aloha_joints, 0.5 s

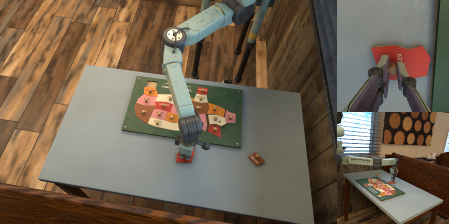R joints 48 92 -97 72 -86 84 -60, 836 -134 33, 0 0 -100, -99 11 0, 12. Torso joints 605. Base. Camera 1260 -143 1069, -51 -8 -86, -16 99 0
[0.838, 1.604, -1.685, 1.250, -1.501, 1.473, -1.049, 0.10, 0.605, 0.000, 0.000, 0.000]

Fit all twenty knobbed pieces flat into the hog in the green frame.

[0.865, 1.652, -1.653, 1.295, -1.467, 1.515, -1.033, 0.06, 0.605, 0.000, 0.000, 0.000]
